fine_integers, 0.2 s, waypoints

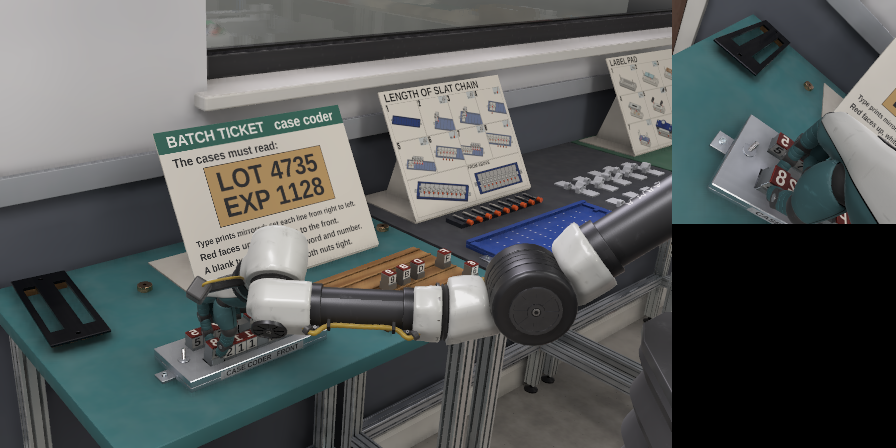R 662 -293 49, 9 -9 -99, 70 -71 12, 5, tips 15 33 124, 15 61 125, 7 45 62, -10 42 56, -22 42 51. Base. Camera 427 636 637, 7 -92 -38, -99 -9 5
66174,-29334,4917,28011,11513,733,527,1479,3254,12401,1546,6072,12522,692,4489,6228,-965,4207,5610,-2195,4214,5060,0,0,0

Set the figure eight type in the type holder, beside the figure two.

66309,-29422,4590,28719,11803,275,0,1672,5101,11756,1833,4248,11864,690,4491,6219,-974,4223,5601,-2150,4171,5082,-3,3,1
